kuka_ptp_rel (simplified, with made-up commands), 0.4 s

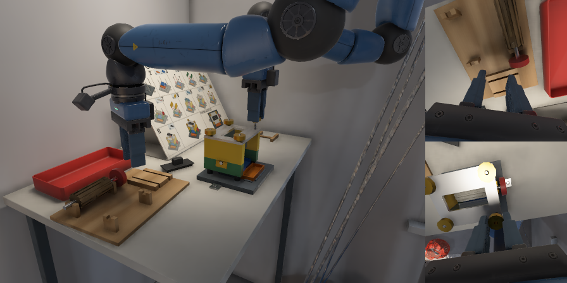R joints -33 -4 109 0 -105 -146, 353 -33 151, -1 0 -100, -2 -100 0, 26. L joints 1 15 76 0 -91 -118, 528 226 94, 0 -1 -100, 90 -44 0, 36. Torso joints 808. Base. Camera 129 626 326, 44 -83 -34, -88 -47 2

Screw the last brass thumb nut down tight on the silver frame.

R: PTP_REL {A1 0.02, A2 -0.26, A3 -1.34, A4 -0.02, A5 1.60, A6 -0.03}
R: GRIP(20.7)
